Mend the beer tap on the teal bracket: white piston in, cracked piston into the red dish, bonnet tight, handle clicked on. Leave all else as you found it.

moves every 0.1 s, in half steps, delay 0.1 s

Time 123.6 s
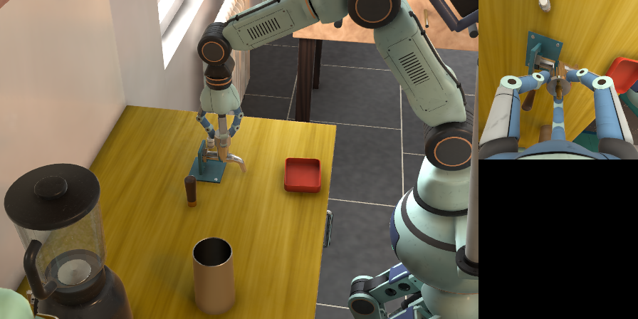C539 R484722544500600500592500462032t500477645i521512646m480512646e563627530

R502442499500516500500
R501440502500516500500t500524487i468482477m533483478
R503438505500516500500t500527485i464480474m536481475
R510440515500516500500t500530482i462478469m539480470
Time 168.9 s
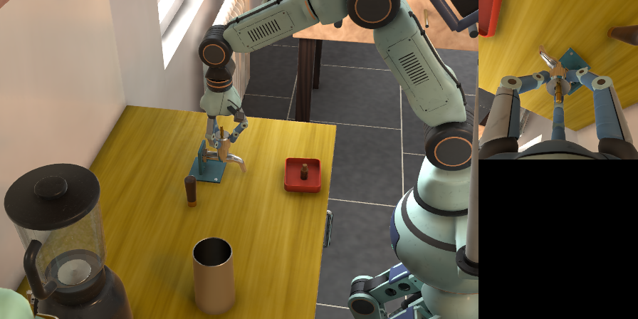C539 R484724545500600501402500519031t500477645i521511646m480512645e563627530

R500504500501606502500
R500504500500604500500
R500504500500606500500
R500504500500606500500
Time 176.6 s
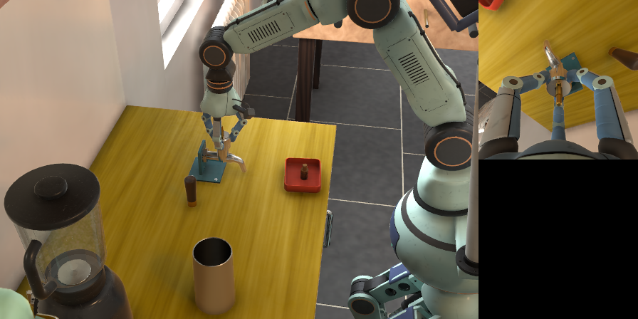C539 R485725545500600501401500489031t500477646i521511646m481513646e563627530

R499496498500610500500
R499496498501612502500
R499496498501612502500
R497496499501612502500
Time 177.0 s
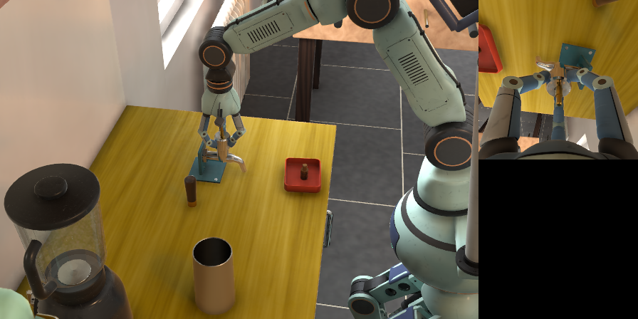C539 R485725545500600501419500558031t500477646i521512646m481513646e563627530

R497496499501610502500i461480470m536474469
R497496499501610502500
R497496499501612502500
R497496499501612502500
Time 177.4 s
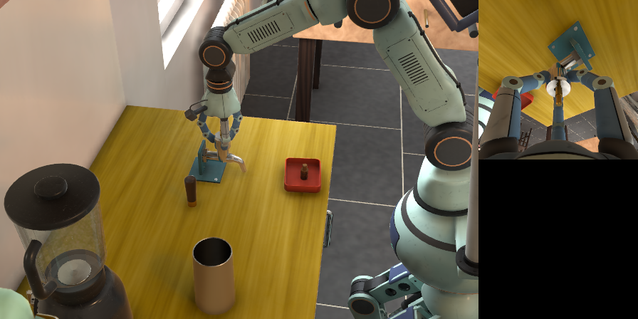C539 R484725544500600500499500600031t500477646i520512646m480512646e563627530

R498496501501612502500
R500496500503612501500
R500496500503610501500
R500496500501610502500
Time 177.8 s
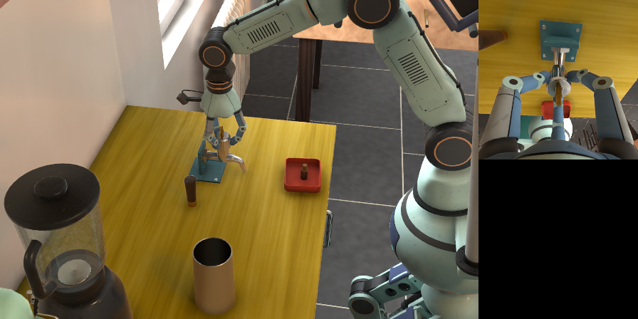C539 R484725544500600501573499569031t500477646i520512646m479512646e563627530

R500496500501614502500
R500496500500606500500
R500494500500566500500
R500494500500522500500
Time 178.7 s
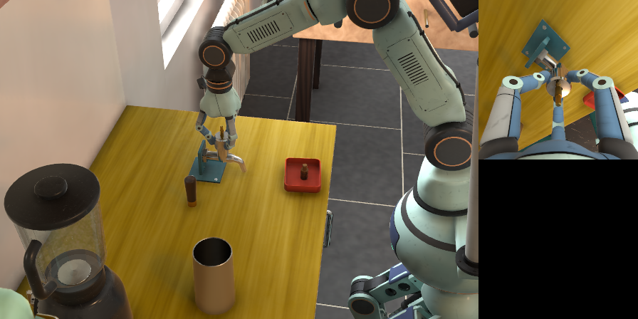C539 R484725545500600500600500505033t500476646i521513646m479513647e562627530

R500496500500490500500t500496500i503502500m497501500
R500498500500456500500t500493499i506503499m494503499
R502500499500418500500t500493500i507503500m494503499
R502502499499400498500t500496500i504501500
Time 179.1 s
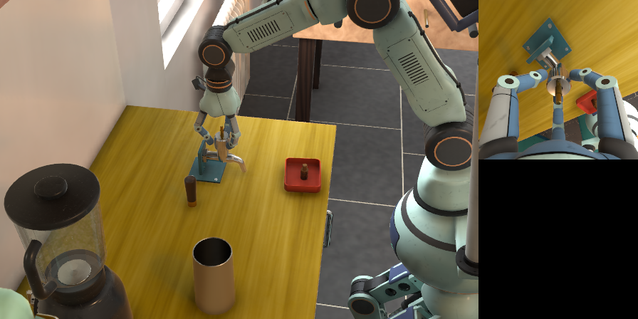C539 R484724544500600501593500537046t500469646i527516646m473515646e563627530

R500500500499398498500m499501500
R500500500500396500500
R500500500500396500500
R500500500499396498500
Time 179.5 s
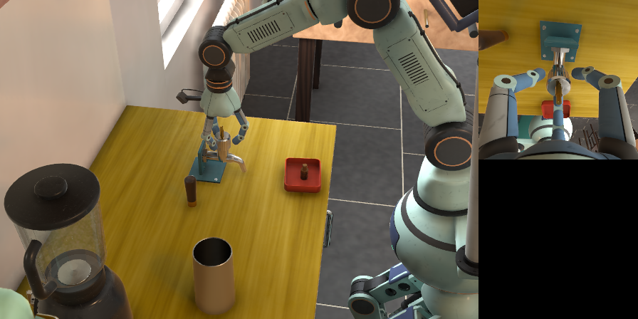C539 R484724544500600501541499591049t500468646i529516646m472516646e563627530

R500500500499396498500
R500502500499396498500
R500500500499396498500
R500500500499396498500
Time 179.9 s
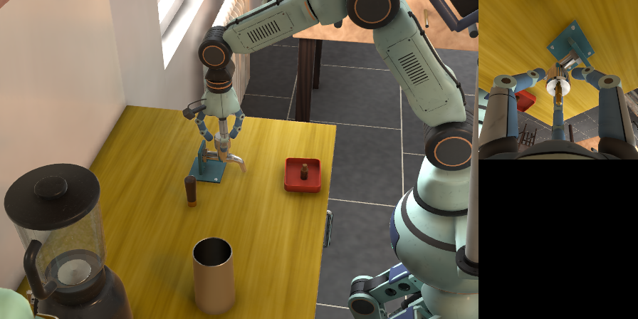C539 R484724544500600501475499597049t500468646i529516646m472516646e563627530

R500500500497394499500
R500500500497398499500
R501500502500396500500
R500500500500396500500
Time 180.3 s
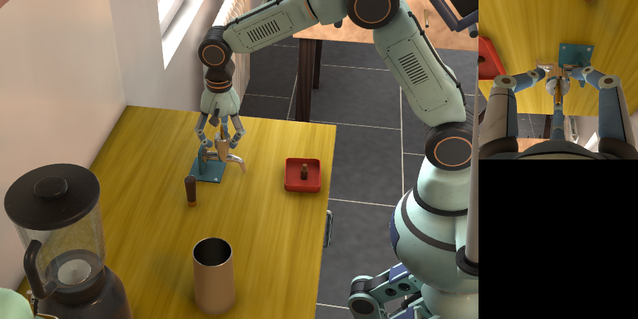C539 R484724544500600500414500551049t500468646i529516646m472516646e563627530

R500500500499396498500
R500500500499398498500
R500500500500398500500
R500500500500396500500
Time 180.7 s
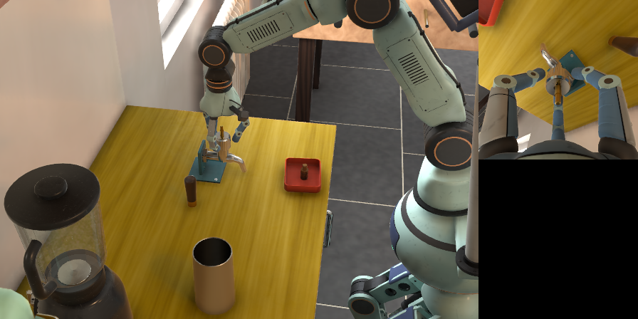C539 R484724544500600501406500467049t500468646i529516646m472516646e563627530

R500500500499396498500
R500500500499394498500
R500500500500396500500
R500500500500396500500
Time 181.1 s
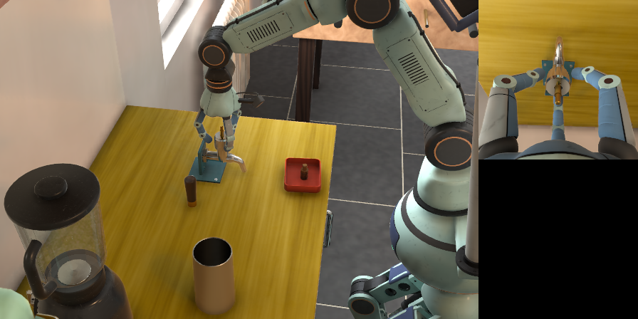C539 R484724544500600501457501410049t500468646i529516646m472516646e563627530

R500500500499398498500
R500500500499396498500
R500500500500398500500
R500500500500396500500
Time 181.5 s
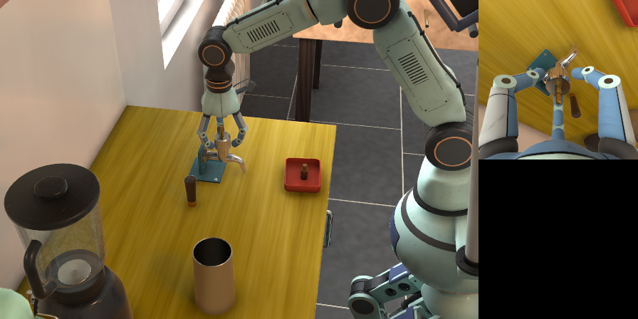C539 R484724544500600501532501405049t500468646i529516646m472516646e563627530

R500500500499404498500
R500500500499438498500
hold
hold
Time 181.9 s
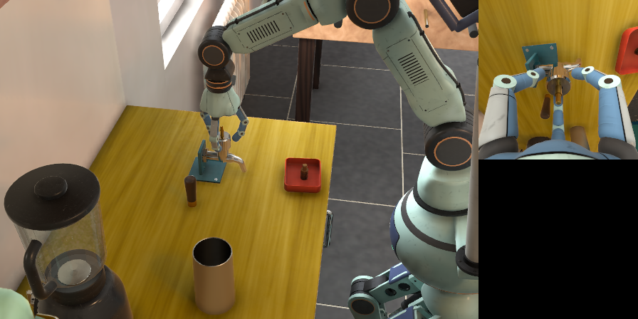C539 R484724544500600501571500430049t500468646i529516646m472516646e563627530

hold
Rt500504500i496498500m504498500
R500500500500502500500
Rt500504500m504498500
R500500500500504500500t500504500i496498500m504498500
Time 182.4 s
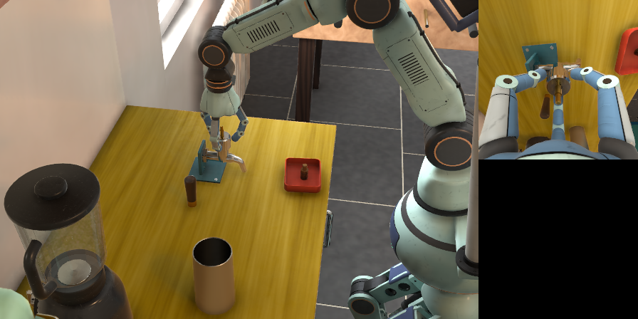C539 R484724544500600501570500429042t500472646i525515646m475515646e563627530

Rt500504500m504498500
R500500500500510500500t500504500i497498500m504498500
R500500500501548502500t500501500i499500500m501499500
R500500500501588502500t500513494i483491492m516490492
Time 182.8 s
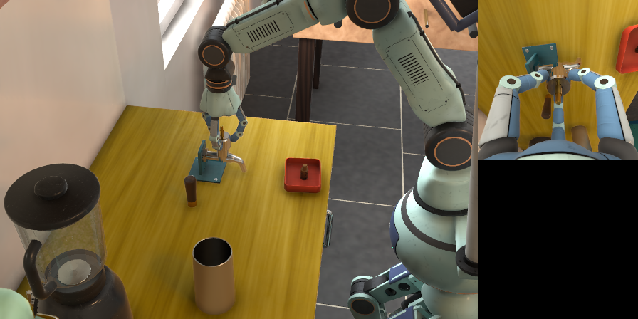C539 R484724544500600501567500426037t500474647i524513646m478514647e563627530

R500500500501608502500t500525487i469483480m530481480
R500500500500612500500t500533480i461478470m538477469
R500498500500612500500t500531481i463479471m536478470
R500498500501612502500m536478471
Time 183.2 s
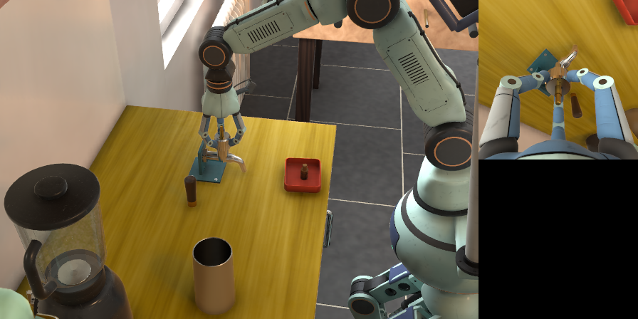C539 R484724545500600501490501400031t500476645i521512645m481512645e563627530

R500498500501610502500
R499498498500610500500
R499498498500612500500
R501498497501610502500
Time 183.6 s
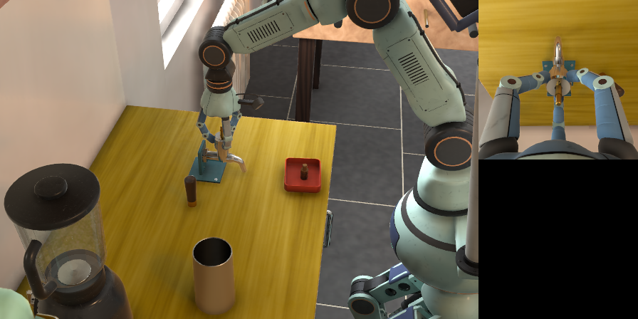C539 R484724545500600501426500433031t500477645i521511645m481512645e562628530

R501498497501612502500
R499498498501614502500
R499498498500610500500
R499498498500612500500
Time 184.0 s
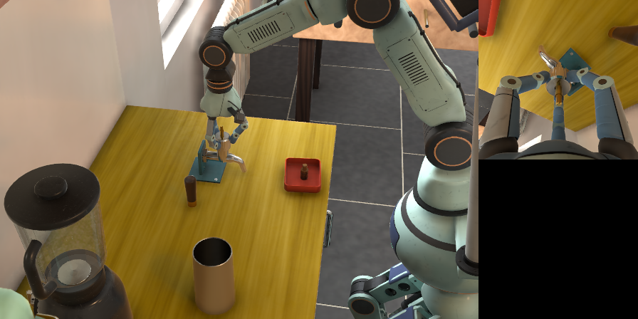C539 R484725545500600501402500519031t500477645i521511645m481512645e563627530

R499498498501612502500
R499496498501612502500
R499496498501612502500
R497498499501610502500
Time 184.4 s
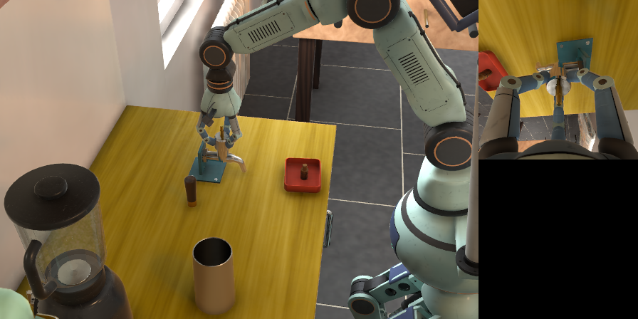C539 R485725545500600500448500586031t500477645i521512645m481512645e563627530

R497496499501614502500t500530482i463480472m535477471
R497496499500612500500
R497498499500612500500
R497496499503610501500
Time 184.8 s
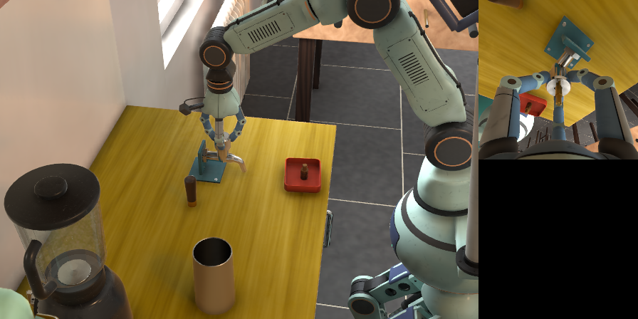C539 R485725544500600500529500596031t500477645i521512645m480512645e563627530

R497496499503612501500
R498498501501612502500
R498496501501612502500
R500496500500602500500
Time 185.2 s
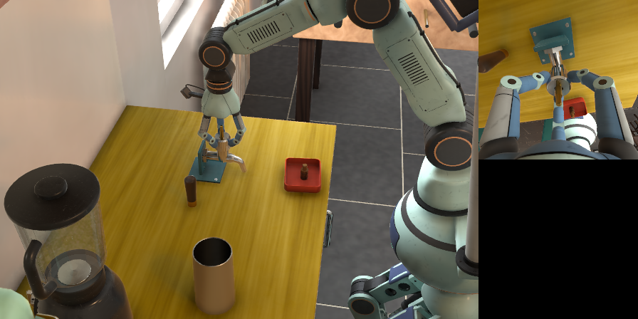C539 R484725544500600501586500551031t500477645i521512645m480512645e563627530

R500496500500566500500
hold
hold
hold
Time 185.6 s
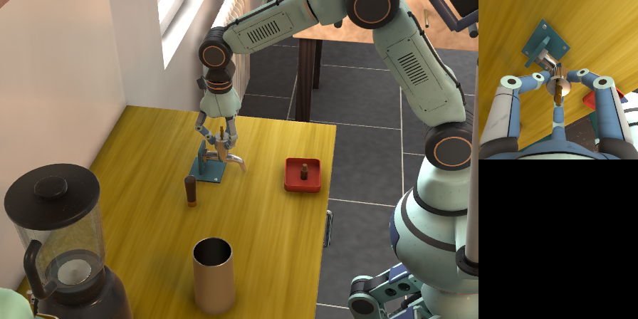C539 R484725544500600500600500505031t500477645i521512645m480512645e563627530

hold
hold
R500494500
R500492500
hold
hold
R500500500
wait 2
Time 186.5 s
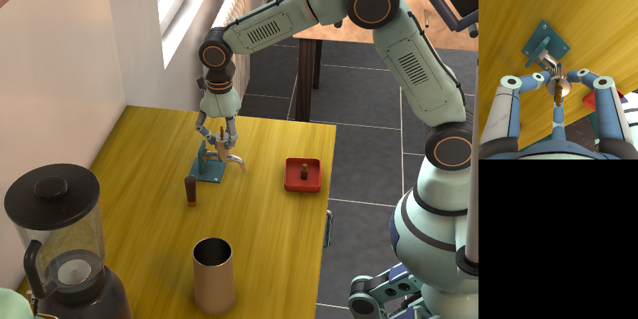C539 R484725544500600500600500505031t500477645i521512645m480512645e563627530

hold
R500496500t500520490i474485484m525483483
R500492500500498500500t500505498i493496497m507495497
Rt500499500i501501500m499501500
R500494500500490500500t500497500i503502500m498502500
R500496500500456500500t500496500i503502500m497502500
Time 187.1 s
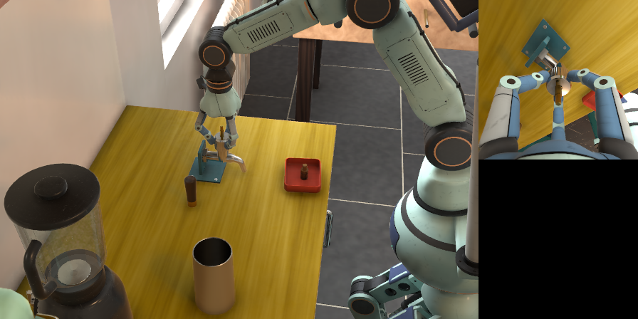C539 R484724544500600500600500506034t500475645i522513646m479513646e563627530

R500498500500418500500
R500500500500398500500t500499500
R500502500499396498500t500499500i501500500m498501500
R500502500499398498500t500498500i502501500m497501500
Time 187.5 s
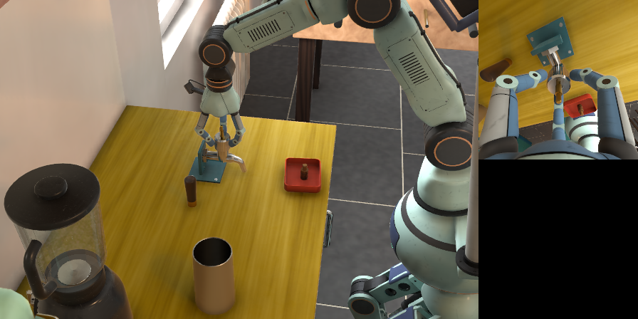C539 R484724544499600501584500555041t500472645i525515646m476515646e563627530

R500500500499398498500t500497501i502501501
R501500502500396500500t500497501i502501501m498501500
R500500500500394500500
R500500500499396498500i501500500
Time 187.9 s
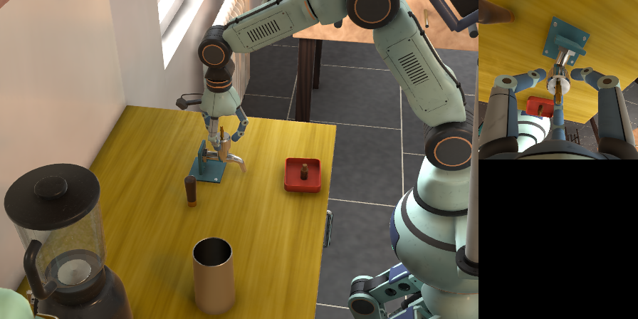C539 R484724545500600501512499599047t500469646i527516646m473516646e563627530

R500500500499396498500
R500500500499396498500m499500500
R500500500500396500500
R500500500500398500500
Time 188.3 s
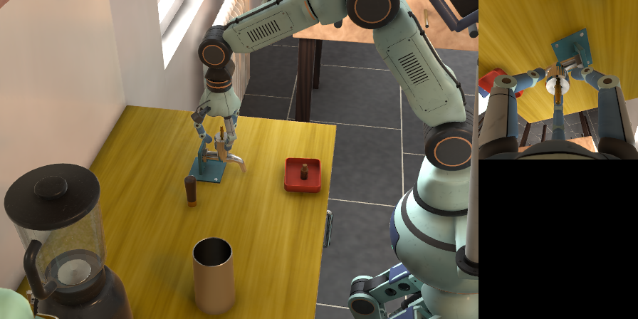C539 R484724544500600501446499584048t500468646i528516646m473516646e563627530

R500500500499396498500
R500500500499394498500
R500500500499396498500
R500500500499396498500
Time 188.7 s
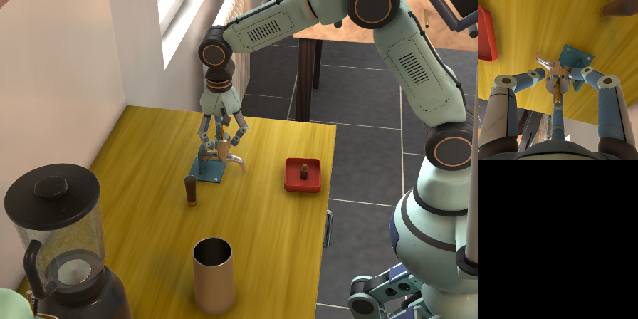C539 R484724544500600501403500523048t500468646i528516646m472516646e563627530

R500500500499396498500
R500500500500394500500
R500500500500398500500
R500500500499394498500
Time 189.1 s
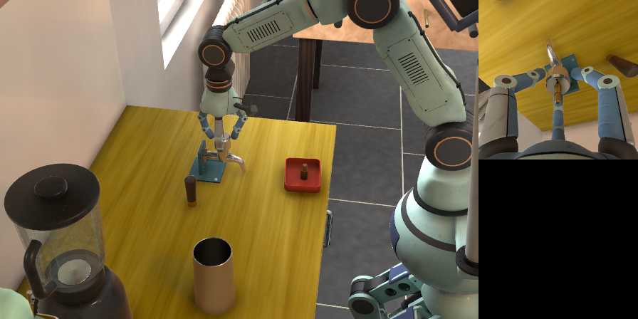C539 R484724544500600501421500439048t500468646i528516646m472516646e563627530

R500500500499396498500
R500500500499398498500
R500500500500398500500
R500500500500394500500
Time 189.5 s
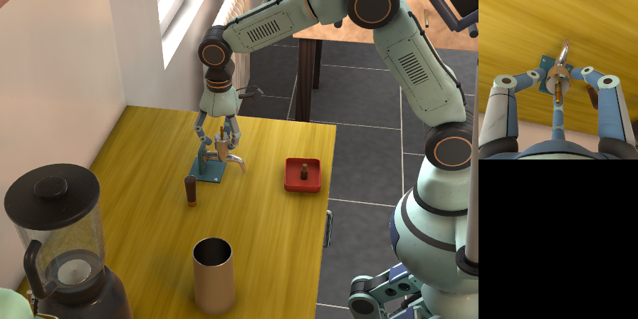C539 R484724544500600501486501401048t500468646i528516646m472516646e563627530

R502500499499396498500
R500500500499396498500
R500500500500404500500
R500500500500440500500
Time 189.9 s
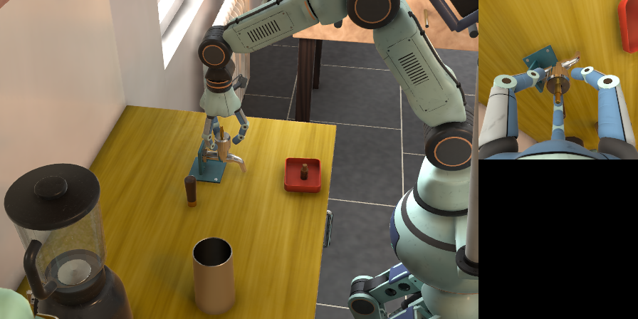C539 R484724544500600501559501419048t500468646i528516646m472516646e563627530

R500500500500478500500
hold
hold
hold
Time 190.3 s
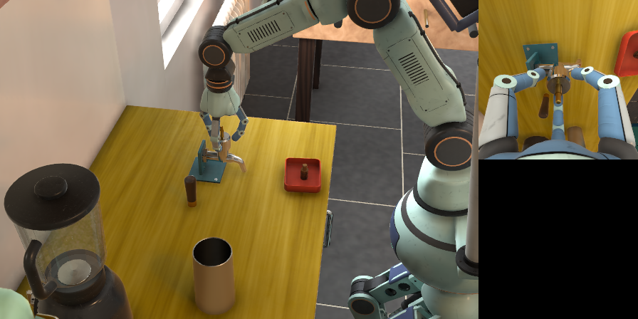C539 R484724544500600501573501431048t500468646i528516646m472516646e563627530

hold
R500502500
hold
R500502500
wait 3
R500500500500502500500t500504500i496498500m504498500
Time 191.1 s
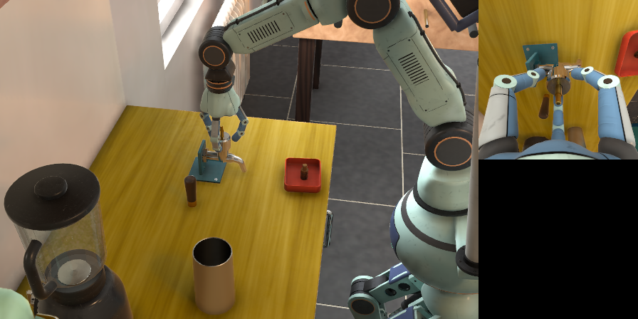C539 R484724544500600501573501431048t500468646i528516646m472516646e563627530

hold
R500500500500502500500t500504500i496498500
R500500500500502500500t500504500i496498500m504498500
R500500500500504500500t500504500i496498500m503498500
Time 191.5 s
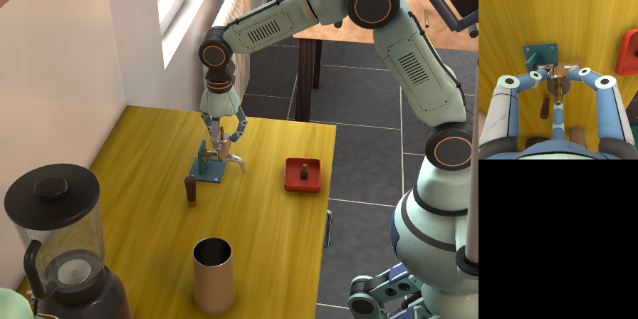C539 R484724544500600501571501430039t500473646i524514647m476514646e563627530

R500500500500510500500t500504500i501500500m503498500
R500502500500548500500t500501500i499499500m499500500
R502502499500588500500t500513495i483490492m515491493
R502502499500608500500t500523488i470483482m528483483
